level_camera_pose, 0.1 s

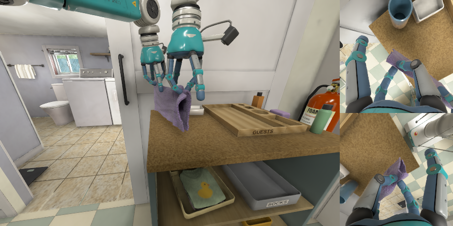R 36 44 289, 1 100 0, -95 1 -30, 3, tips 0 -5 121, 76 0 122, 0 11 121, -82 0 119. L -53 43 461, 9 97 22, 95 -15 28, 1, tips 0 9 121, 75 0 122, 0 -6 119, -75 0 122. Base. Head -1 20. Camera 208, 0 34 94, 100 0 0
R509511322501600500405501470003t500500500i500500500m500500500r500500500 L487511365509597522595485528001t500500500i500500500m500500500r500500500 B500500500 E500500

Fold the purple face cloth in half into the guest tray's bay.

R503511321501600501401501485000t500512492m500483489r497500498 L487511367511596525598485514000t500489494i501500500m500515490
